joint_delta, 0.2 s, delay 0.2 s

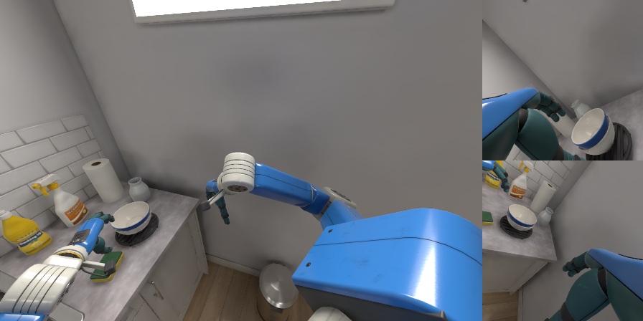R joints 35 54 -21 138 46 -105 58, 473 -186 284, 0 0 -100, 100 0 0, 96, tips 15 -12 123, 21 106 124, 4 106 125. L joints 20 33 -24 118 7 -57 36, 623 131 216, 51 -11 -85, -83 18 -53, 73, tips 16 -2 124, 21 -91 125, 4 -91 125. Torso joints 782. Base. Head -33 31. Camera 129 -50 686, 71 -47 -52, -55 -84 0

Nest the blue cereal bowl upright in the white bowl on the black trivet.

done
